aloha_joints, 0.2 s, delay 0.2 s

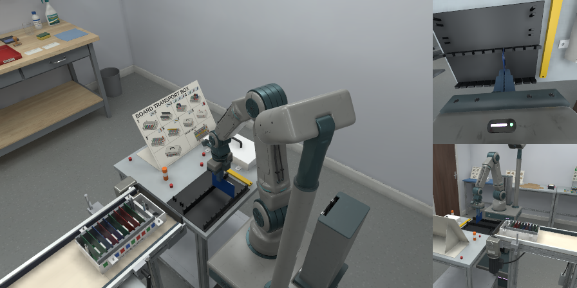R joints 23 10 8 137 -2 33 -15, 374 -88 98, 0 0 -100, 1 -100 0, 1. Torso joints 562. Base. Camera -246 622 1090, 51 -57 -65, -75 -67 -1
[0.399, 0.179, 0.131, 2.386, -0.034, 0.579, -0.253, 0.01, 0.562, 0.000, 0.000, 0.000]

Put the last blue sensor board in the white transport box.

[0.380, 0.052, 0.150, 2.316, -0.004, 0.776, -0.239, 0.00, 0.562, 0.000, 0.000, 0.000]
